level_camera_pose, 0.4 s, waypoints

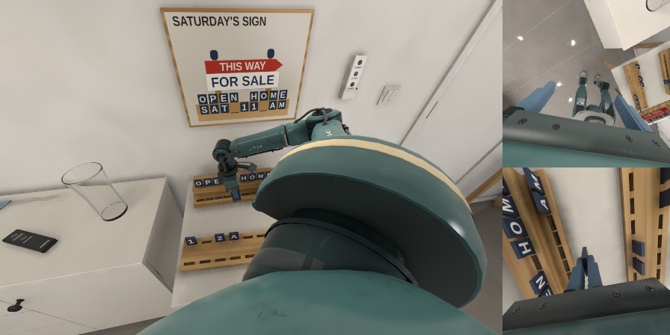R -63 524 462, 12 99 2, 16 0 -99, 7. L -387 107 -36, 0 100 0, 53 0 85, 110. Base. Head -58 40. Camera 648, 0 64 77, 100 0 0
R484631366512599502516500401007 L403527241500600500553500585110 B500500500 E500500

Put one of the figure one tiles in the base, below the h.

R492638382516599503517500401000 E501500
